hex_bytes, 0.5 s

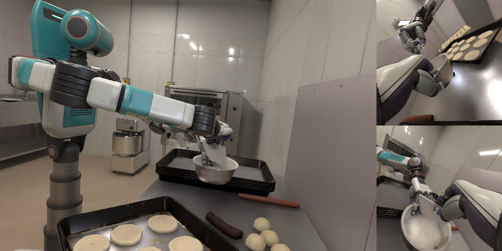R 106 170 792, 11 83 55, 52 -52 68, 0, tips 15 43 121, 23 59 122, 6 54 122, -8 29 64, -17 31 56. L 90 261 872, 4 92 -39, -11 39 91, 0, tips 15 -42 121, 21 -58 122, 3 -51 122, -13 -52 119, -27 -65 107. Camera 399, 1 14 99, 100 -9 0

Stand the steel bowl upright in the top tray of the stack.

78677795E7D58057B8FFF8008008008008008008008008008008008008008008007FF801800800800800FF9800800800800800800800800800800800800800800800
